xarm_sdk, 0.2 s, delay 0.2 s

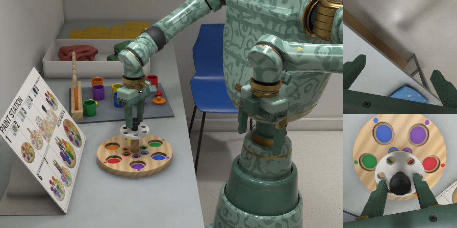R 493 -95 135, 1 0 -100, 93 38 1, 43. L 409 370 272, 1 0 -100, 0 100 0, 110. Base. Camera 1137 1109 843, -49 -75 -45, -84 54 1
right.set_servo_cartesian([492.7, -94.7, 135.1, 179.7, 0.1, 112.3])
right.set_gripper_position(335)
left.set_servo_cartesian([409.4, 370.1, 272.0, -179.8, 0.5, 180.0])
left.set_gripper_position(850)
base.move(0.0, 0.0, 0.0)

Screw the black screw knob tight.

right.set_servo_cartesian([492.8, -96.1, 134.5, 179.7, 0.1, 139.3])
left.set_servo_cartesian([409.6, 369.8, 271.9, -179.8, 0.5, 180.0])
base.move(0.1, -0.1, 0.0)
